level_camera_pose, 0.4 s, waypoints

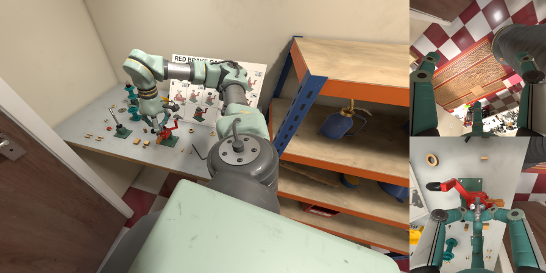R -183 412 444, 0 100 0, -72 0 -70, 4, tips 0 -10 132, 9 5 132, -9 5 132. L -413 260 -301, 0 100 0, 37 0 93, 142, tips 0 82 147, 71 -41 147, -71 -41 147. Base. Head -68 46. Camera 502, 0 72 70, 100 0 0
R454603361500600500428500430004t500500500i500500500m500500500 L397565175500600500537500593142t500500500i500500500m500500500 B500500500 E500500

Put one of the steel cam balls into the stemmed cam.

R454603361500600500428500430006t500498500i501501500m499501500
